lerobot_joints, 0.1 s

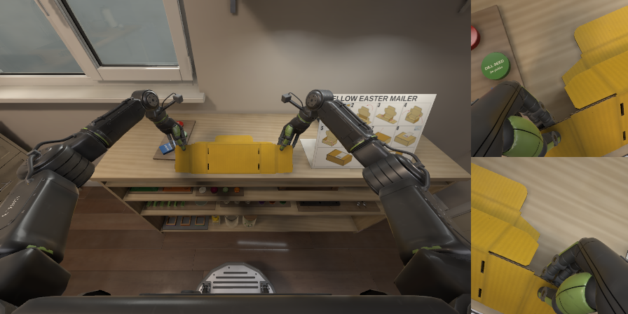R joints 67 31 -54 61 74 -90 34, 570 -197 929, -53 34 -78, 83 0 -56, 0, tips 16 42 124, 24 55 125, 4 53 125, -12 51 121, -28 51 109. L joints 74 34 -70 57 87 -83 30, 575 219 926, -53 -33 -78, -83 1 56, 0, tips 15 -40 124, 19 -52 126, 4 -53 125, -14 -52 122, -28 -49 109. Torso joints 435. Base. Head 0 49. Camera 102 -1 1401, 66 0 -75, 0 -100 0
{"right_j1.pos": 67.4, "right_j2.pos": 30.6, "right_j3.pos": -54.2, "right_j4.pos": 61.0, "right_j5.pos": 73.9, "right_j6.pos": -89.8, "right_j7.pos": 34.4, "right_grip.pos": 0, "right_thumb_x.pos": 16.1, "right_thumb_y.pos": 41.7, "right_thumb_z.pos": 124.1, "right_index_x.pos": 23.6, "right_index_y.pos": 54.6, "right_index_z.pos": 125.5, "right_middle_x.pos": 3.9, "right_middle_y.pos": 52.5, "right_middle_z.pos": 125.1, "right_ring_x.pos": -12.3, "right_ring_y.pos": 51.5, "right_ring_z.pos": 121.2, "right_little_x.pos": -27.9, "right_little_y.pos": 51.0, "right_little_z.pos": 109.0, "left_j1.pos": 74.4, "left_j2.pos": 34.3, "left_j3.pos": -69.5, "left_j4.pos": 57.1, "left_j5.pos": 86.5, "left_j6.pos": -82.9, "left_j7.pos": 30.3, "left_grip.pos": 0, "left_thumb_x.pos": 14.7, "left_thumb_y.pos": -40.2, "left_thumb_z.pos": 123.9, "left_index_x.pos": 19.5, "left_index_y.pos": -52.1, "left_index_z.pos": 125.8, "left_middle_x.pos": 4.2, "left_middle_y.pos": -52.8, "left_middle_z.pos": 124.6, "left_ring_x.pos": -13.5, "left_ring_y.pos": -52.2, "left_ring_z.pos": 122.3, "left_little_x.pos": -28.2, "left_little_y.pos": -48.6, "left_little_z.pos": 109.1, "t1.pos": 435.0, "forward.pos": 0.0, "left.pos": 0.0, "turn_left.pos": 0.0, "pan.pos": -0.1, "tilt.pos": 48.6}

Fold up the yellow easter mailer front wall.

{"right_j1.pos": 65.2, "right_j2.pos": 34.5, "right_j3.pos": -53.8, "right_j4.pos": 69.8, "right_j5.pos": 73.5, "right_j6.pos": -87.6, "right_j7.pos": 38.0, "right_grip.pos": 0, "right_thumb_x.pos": 17.0, "right_thumb_y.pos": 68.5, "right_thumb_z.pos": 111.2, "right_index_x.pos": 19.5, "right_index_y.pos": 39.6, "right_index_z.pos": 118.5, "right_middle_x.pos": 4.8, "right_middle_y.pos": 45.2, "right_middle_z.pos": 121.5, "right_ring_x.pos": -11.5, "right_ring_y.pos": 49.0, "right_ring_z.pos": 119.8, "right_little_x.pos": -27.8, "right_little_y.pos": 49.7, "right_little_z.pos": 108.5, "left_j1.pos": 72.9, "left_j2.pos": 38.9, "left_j3.pos": -69.0, "left_j4.pos": 66.3, "left_j5.pos": 85.1, "left_j6.pos": -79.9, "left_j7.pos": 34.5, "left_grip.pos": 1, "left_thumb_x.pos": 18.1, "left_thumb_y.pos": -68.2, "left_thumb_z.pos": 110.7, "left_index_x.pos": 19.6, "left_index_y.pos": -33.0, "left_index_z.pos": 116.9, "left_middle_x.pos": 4.1, "left_middle_y.pos": -47.9, "left_middle_z.pos": 122.1, "left_ring_x.pos": -12.1, "left_ring_y.pos": -45.8, "left_ring_z.pos": 119.5, "left_little_x.pos": -24.7, "left_little_y.pos": -48.1, "left_little_z.pos": 108.7, "t1.pos": 434.9, "forward.pos": 0.1, "left.pos": 0.0, "turn_left.pos": 0.0, "pan.pos": -0.1, "tilt.pos": 48.6}
